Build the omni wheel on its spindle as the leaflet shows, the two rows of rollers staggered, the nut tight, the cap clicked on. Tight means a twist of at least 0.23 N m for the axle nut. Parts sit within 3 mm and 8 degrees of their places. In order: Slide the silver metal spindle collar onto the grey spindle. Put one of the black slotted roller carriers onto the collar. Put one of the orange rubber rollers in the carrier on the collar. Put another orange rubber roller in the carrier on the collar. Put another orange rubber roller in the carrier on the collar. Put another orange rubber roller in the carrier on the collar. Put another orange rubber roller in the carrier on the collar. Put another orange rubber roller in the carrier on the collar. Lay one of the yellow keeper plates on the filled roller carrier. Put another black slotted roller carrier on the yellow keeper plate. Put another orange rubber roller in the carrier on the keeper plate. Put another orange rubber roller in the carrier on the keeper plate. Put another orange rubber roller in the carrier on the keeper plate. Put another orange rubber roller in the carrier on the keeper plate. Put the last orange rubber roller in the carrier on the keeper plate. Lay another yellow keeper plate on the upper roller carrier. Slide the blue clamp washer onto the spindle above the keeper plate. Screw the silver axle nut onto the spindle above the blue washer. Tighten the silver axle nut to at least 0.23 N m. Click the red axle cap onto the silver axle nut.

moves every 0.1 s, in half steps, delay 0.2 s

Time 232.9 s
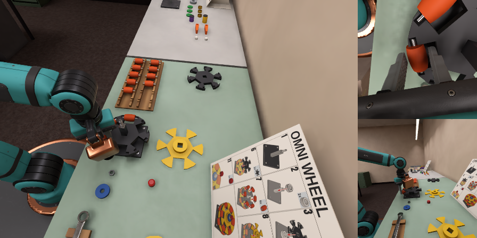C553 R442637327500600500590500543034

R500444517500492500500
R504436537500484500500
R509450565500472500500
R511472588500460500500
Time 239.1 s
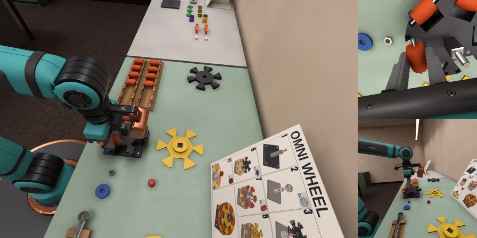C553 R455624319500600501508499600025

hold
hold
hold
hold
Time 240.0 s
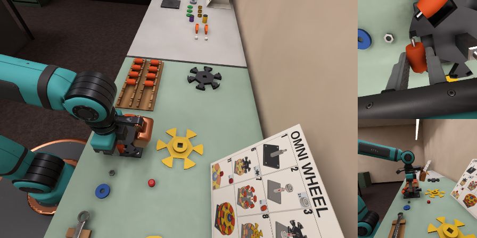C553 R457630316500600501508499600025

R497522500
R497522500
R497520500
hold
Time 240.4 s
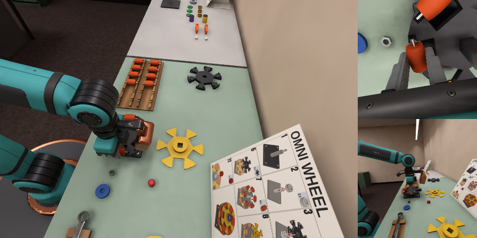C553 R457634316500600501508499600025

hold
hold
hold
R498500499500500500515
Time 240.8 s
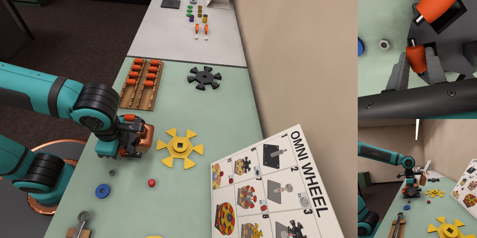C553 R457637317500600501508499600025

R498498499500500500508
hold
R499498502
R499490502
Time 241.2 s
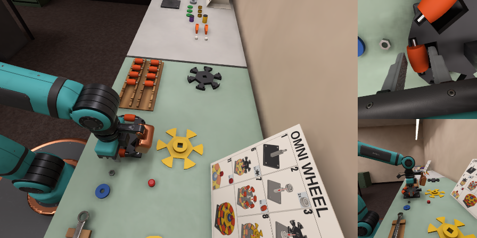C553 R457637316500600501508499600033

R499472502
R507452507
R523436519
R550442540
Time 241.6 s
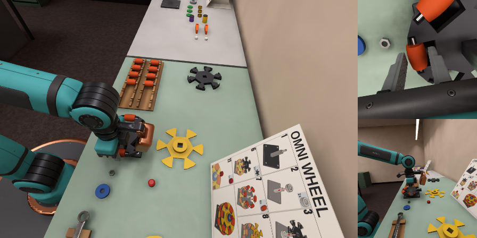C553 R457635317500600501508499600033

R579462562
R597486585
R603500601500500500500
R596506614
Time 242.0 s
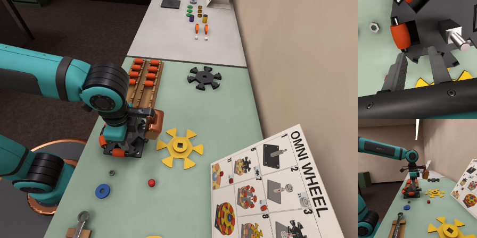C553 R465627323500600500508500600033

R585508623
R569508631500500500508
R555510638
R536510644
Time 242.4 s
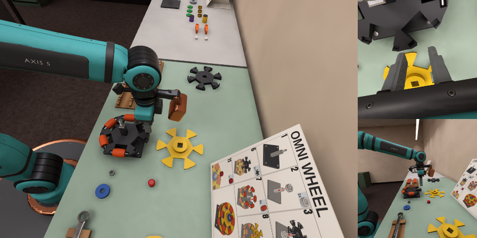C553 R481628341500600500508500600033

R516510648
R498510650503502500500
R480510647
R464508646
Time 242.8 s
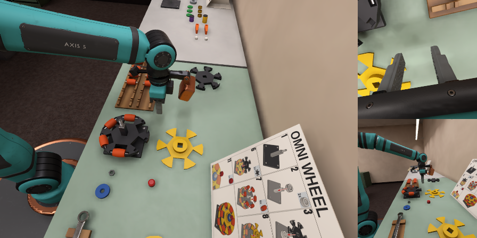C553 R487630364500600499508501600041

R449508643
R440508634
R435506621
R441504598
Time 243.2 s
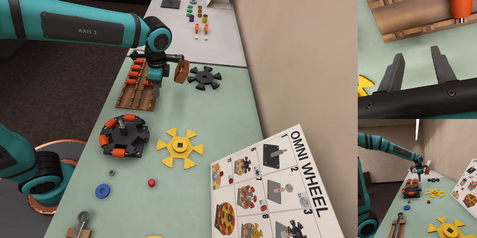C553 R482632387500600499509501600041

R452502572
R466500545
hold
R490498508
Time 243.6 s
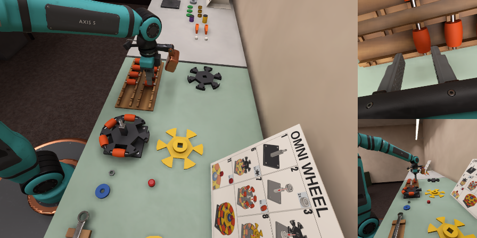C553 R474633403500600499509501600041

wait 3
R498498499
hold
hold
R497496498
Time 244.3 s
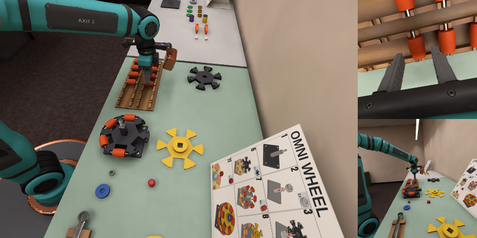C553 R472633405500600500509500600041

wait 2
R498508496
R498520496
R498532496
R497540498
R498536499
